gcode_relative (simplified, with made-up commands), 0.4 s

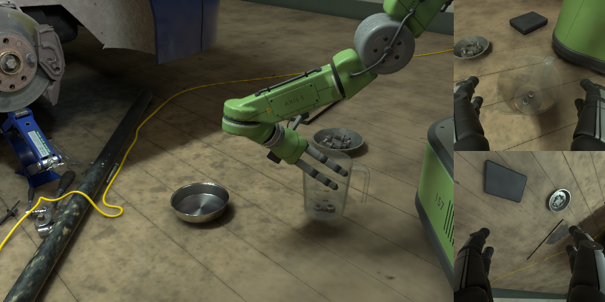R 468 58 438, 26 17 -95, -2 98 18, 126, tips 18 -74 147, 18 74 147, -18 74 147, -18 -74 147. L 177 450 147, 36 -68 -64, -88 -47 0, 126, tips 18 88 138, 18 -87 138, -18 -87 138, -18 87 138. Camera -793 556 698, 88 10 -47, 9 -99 -5

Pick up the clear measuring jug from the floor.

T2 G91 G1 X12.1 Y-21.8 Z-31.5 A0.1 B-0.3 C0.7 S126.1
T2 M100 (thumb) 0.0 -7.2 4.5
T2 M100 (index) 0.0 6.5 4.1
T2 M100 (middle) 0.0 6.5 4.1
T2 M100 (ring) 0.0 -6.5 4.1
